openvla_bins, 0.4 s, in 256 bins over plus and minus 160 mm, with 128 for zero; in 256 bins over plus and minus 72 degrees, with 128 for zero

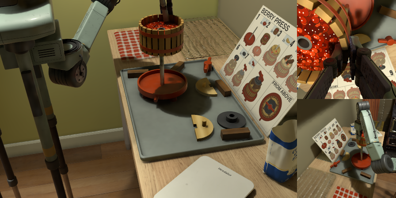R 66 -303 1258, 18 87 45, 28 -49 83, 9. Base. Camera 772, -4 -83 -56

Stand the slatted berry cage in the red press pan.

132 111 165 127 133 132 0 128 128 128
